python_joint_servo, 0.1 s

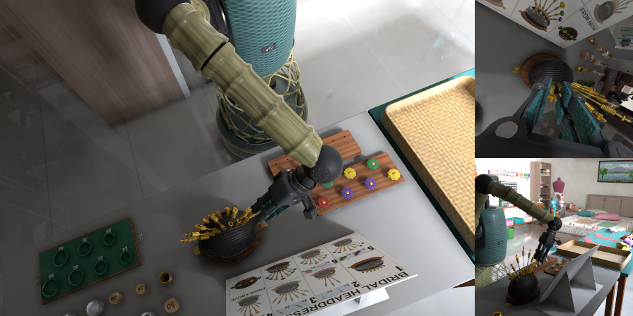R joints 140 12 26 89 -65 -85 40, 813 -275 181, 0 -67 -75, 0 -75 67, 20. Torso joints 430. Base. Camera 1040 -317 1001, -44 4 -90, 35 93 -13
arm.servo_j([2.439, 0.211, 0.449, 1.553, -1.140, -1.476, 0.705])
arm.gripper.move(0.020)
torso.move(0.430)
base.move(0.000, 0.000, 0.000)

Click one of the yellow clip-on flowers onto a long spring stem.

arm.servo_j([2.450, 0.198, 0.493, 1.533, -1.122, -1.512, 0.665])
arm.gripper.move(0.048)
torso.move(0.431)
